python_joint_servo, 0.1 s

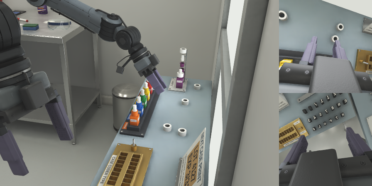R joints -19 -4 4 127 9 -87 -14, 379 -274 271, 34 -1 -94, 0 -100 0, 94. L joints -35 -2 12 107 -13 -33 21, 327 307 123, 62 2 -78, 26 -95 19, 40. Torso joints 758. Base. Camera 713 -544 586, -43 78 -46, 87 49 1
right.servo_j([-0.338, -0.063, 0.073, 2.213, 0.152, -1.522, -0.247])
right.gripper.move(0.094)
left.servo_j([-0.612, -0.029, 0.216, 1.871, -0.220, -0.580, 0.358])
left.gripper.move(0.040)
torso.move(0.758)
base.move(0.000, 0.000, 0.000)

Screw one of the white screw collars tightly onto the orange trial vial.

right.servo_j([-0.337, -0.064, 0.074, 2.213, 0.151, -1.523, -0.249])
left.servo_j([-0.452, -0.049, 0.148, 1.829, -0.123, -0.943, 0.371])
